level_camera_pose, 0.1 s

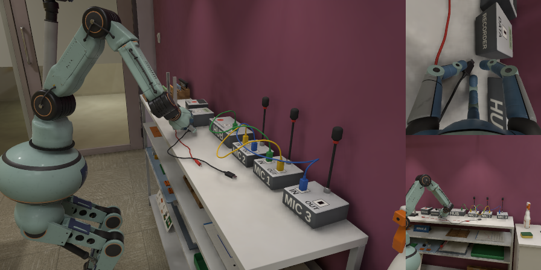R -57 398 1176, 34 56 75, 91 -40 -11, 28, tips 0 -22 147, 19 11 147, -19 11 147. Base. Camera 424, 0 35 94, 100 0 0
R486599544534556575591460489028t500500500i500500500m500500500 B500500500

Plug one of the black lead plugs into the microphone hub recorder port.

R486601545534556575591460489028m501500500
